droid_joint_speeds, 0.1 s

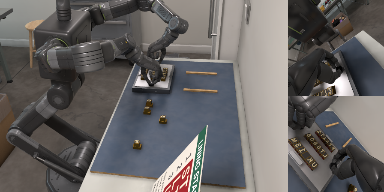R joints 122 40 -113 129 64 -62 80, 426 -86 940, 0 0 -100, 95 31 0, 10, tips 14 35 123, 23 58 124, 6 62 124, -10 41 63, -21 39 57. L joints 110 21 -109 79 137 -100 -123, 428 98 939, 1 -1 -100, 100 5 0, 10, tips 17 -35 123, 22 -59 123, 5 -60 123, -10 -40 62, -21 -39 56. Torso joints 233. Base. Camera 632 -1305 1670, -16 82 -55, 99 17 -5

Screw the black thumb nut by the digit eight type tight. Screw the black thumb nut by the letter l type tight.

[0.08, -0.31, -0.03, 0.00, -0.03, -0.54, 0.93, 1.00, -0.011, -0.010, 0.008, 0.000, 0.000, 0.000, 0.000, 0.000, 0.000, 0.000, -0.001, -0.009, 0.000, 0.000, 0.000, 0.00, -0.15, 0.04, -0.03, -0.24, -0.29, -0.57, 1.00, 0.001, -0.009, -0.008, 0.000, 0.000, 0.000, -0.003, 0.001, -0.011, 0.000, 0.000, -0.010, 0.000, 0.000, 0.000, -0.002, 0.000, 0.000, 0.00]
